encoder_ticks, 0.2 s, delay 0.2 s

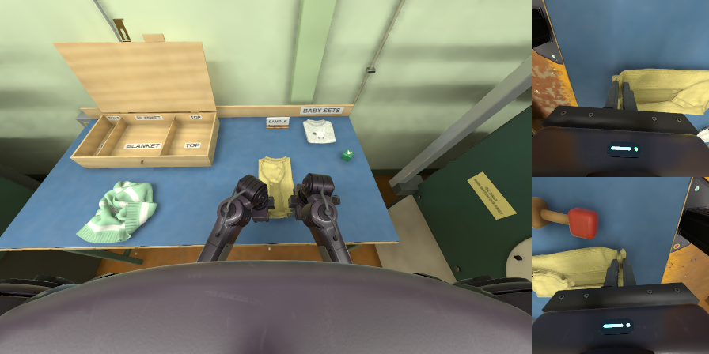R joints -14 0 -19 119 20 -102 -92, 366 -105 43, 4 17 -99, -100 -1 -4, 8. L joints -10 -4 -27 113 -13 -97 -51, 366 2 44, 9 -17 -98, 100 2 8, 7. Torso joints 768. Base. Head 0 57. Camera 122 0 665, 54 0 -84, 0 -100 0
1892,2047,1833,3403,2279,891,1001,8,1930,2003,1742,3335,1896,944,1471,7,768,0,0,2048,2048,2700

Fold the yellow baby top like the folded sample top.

1927,2065,1818,3428,2274,868,1033,7,1959,2039,1711,3372,1900,948,1511,7,768,0,0,2048,2048,2700
